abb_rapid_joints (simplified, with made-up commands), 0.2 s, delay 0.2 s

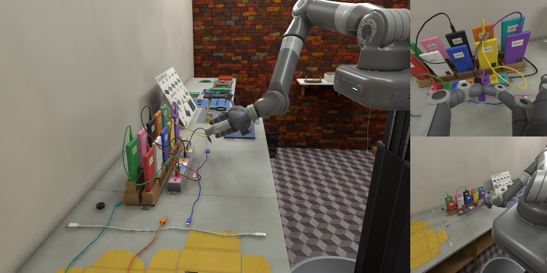R joints 77 76 35 129 -14 -63 77, 570 -202 928, 90 -7 -43, -19 -95 -24, 0, tips 0 -4 159, 30 126 156, 0 15 162, -30 126 155. Torso joints 912. Base. Camera 583 951 1338, 0 -94 -34, -100 1 -1
MoveAbsJ [77.1,76.1,35.5,129.3,-14.4,-63.0,77.0], v10, fine, tool0;
g_MoveTo 0.0;
Set_thumb [0.0,-3.9,159.3];
Set_index [30.3,125.7,156.0];
Set_middle [0.0,14.9,162.4];
Set_ring [-30.3,125.7,155.4];
Set_torso [912.4];
Set_base [0.0,0.0,0.0];

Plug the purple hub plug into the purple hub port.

MoveAbsJ [70.6,93.6,31.7,111.7,-22.2,-88.8,83.5], v400, fine, tool0;
Set_thumb [0.0,9.2,148.3];
Set_index [30.3,126.0,155.7];
Set_middle [0.0,2.6,157.6];
Set_ring [-30.3,125.7,155.3];
